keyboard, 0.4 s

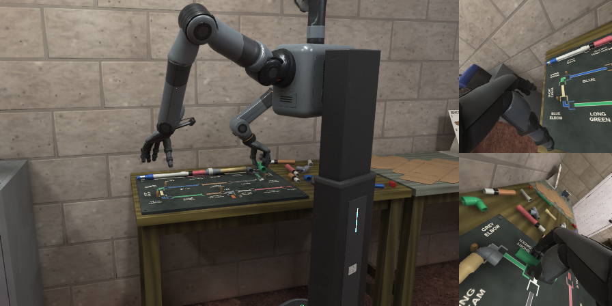R 146 477 1768, 1 100 0, 96 -1 29, 13, tips 16 30 123, 25 59 124, 6 59 125, -13 42 56. L -258 363 1412, -1 100 0, 72 0 -69, 96, tips 17 13 122, 29 -106 123, 6 -107 125, -18 -107 121. Base. Camera 543, 0 23 97, 100 0 0

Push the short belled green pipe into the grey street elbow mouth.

R> f5 w1 x13
